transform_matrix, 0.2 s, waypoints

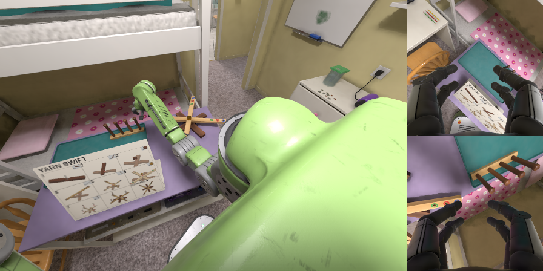R 738 -297 203, 58 -6 -82, 63 67 40, 46, tips 18 -31 147, 18 31 147, -18 31 147, -18 -31 147. L 723 192 481, 57 0 -82, 20 -97 14, 65, tips 18 40 146, 18 -41 146, -18 -41 147, -18 41 146. Base. Head -50 52. Camera 83 -58 750, 39 -47 -79, -77 -64 0
right matrix: -0.524 0.628 0.576 0.738 0.740 0.670 -0.057 -0.297 -0.422 0.396 -0.816 0.203; gripper: 0.046; thumb: 0.018 -0.031 0.147; index: 0.018 0.031 0.147; middle: -0.018 0.031 0.147; ring: -0.018 -0.031 0.147
left matrix: 0.796 0.203 0.570 0.723 0.249 -0.968 -0.003 0.192 0.552 0.145 -0.821 0.481; gripper: 0.065; thumb: 0.018 0.040 0.146; index: 0.018 -0.041 0.146; middle: -0.018 -0.041 0.147; ring: -0.018 0.041 0.146
base: 0.000 0.000 0.000
head: -0.876 0.908

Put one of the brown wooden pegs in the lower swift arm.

right matrix: -0.669 0.452 0.590 0.742 0.544 0.839 -0.025 -0.288 -0.506 0.305 -0.807 0.183
left matrix: 0.796 0.203 0.570 0.723 0.250 -0.968 -0.004 0.192 0.551 0.145 -0.822 0.481; thumb: 0.018 0.041 0.146
